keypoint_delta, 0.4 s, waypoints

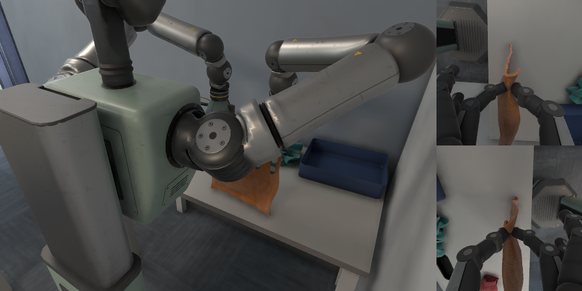R 171 491 751, 0 100 0, -52 0 -85, 1, tips 0 -9 145, 23 77 145, 0 10 147, -23 78 145. L -2 490 854, 0 100 0, 53 0 85, 1, tips 0 10 144, 23 -77 145, 0 -9 147, -23 -77 145. Base. Camera 726, -1 52 85, 100 1 0

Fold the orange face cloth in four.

R504505506498500497503500504t500517492i500501500m500474486r500500500 L504506506498499497503499504t500485492i500499500m500526486r500499500 B500500500
